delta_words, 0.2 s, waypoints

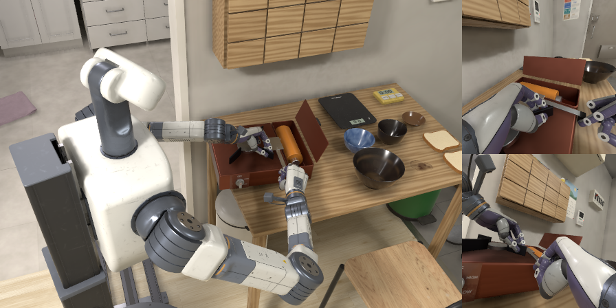R 196 1109 1147, -27 57 78, 34 -70 63, 0, tips 21 44 81, 17 47 124, 6 43 74, -10 40 66, -22 39 60. L 146 1089 1230, 58 80 -18, -54 21 -81, 0, tips 19 -39 124, 29 -54 126, 6 -52 126, -10 -43 56, -22 -41 52. Base. Camera 1177, 1 67 75, 100 -2 0

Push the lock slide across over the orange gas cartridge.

R right 21 down 1 away 3 tipaway 0t500500500i500502501m500500501r500500500l500500500 L right 1 down 4 near 3 tipaway 0t498470486i491518492m498515491r500500500l500500500 B500500500
